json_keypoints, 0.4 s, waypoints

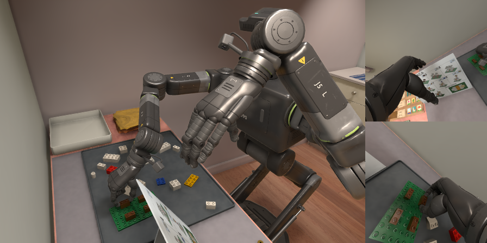R 627 -25 41, 1 0 -100, 100 -1 1, 15, tips 15 25 124, 15 66 125, 7 45 63, -10 42 56, -22 42 51. L 525 259 396, 0 0 -100, -100 0 0, 96, tips 15 12 123, 21 -106 124, 4 -106 125, -13 -107 122, -28 -104 102. Base. Camera 782 545 656, -48 -73 -48, -84 54 2
{"right": {"points": [625.9, -24.9, 161.4, 609.6, -24.6, 41.2, 645.0, -24.9, 41.6], "thumb": [15.1, 25.3, 123.9], "index": [15.1, 66.4, 125.3], "middle": [6.7, 44.9, 63.0], "ring": [-10.0, 42.2, 56.0], "little": [-21.8, 41.6, 50.9]}, "left": {"points": [524.7, 259.1, 516.5, 466.7, 258.9, 396.4, 582.7, 258.7, 396.5], "thumb": [15.0, 12.0, 123.1], "index": [21.1, -105.7, 124.2], "middle": [4.0, -106.2, 125.3], "ring": [-12.5, -106.9, 121.5], "little": [-28.1, -104.4, 102.2]}, "base": [0.0, 0.0, 0.000]}

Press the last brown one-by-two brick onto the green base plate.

{"right": {"points": [626.1, -24.2, 155.9, 617.3, -24.0, 35.8, 637.5, -24.2, 36.1], "thumb": [16.2, 41.8, 120.0], "index": [18.0, 50.6, 120.5], "middle": [6.7, 44.9, 62.9], "ring": [-10.5, 41.7, 56.7], "little": [-21.3, 41.2, 51.7]}, "left": {"points": [524.9, 258.9, 516.4, 466.8, 258.9, 396.5, 582.8, 258.6, 396.4]}, "base": [-0.1, -0.1, 0.000]}
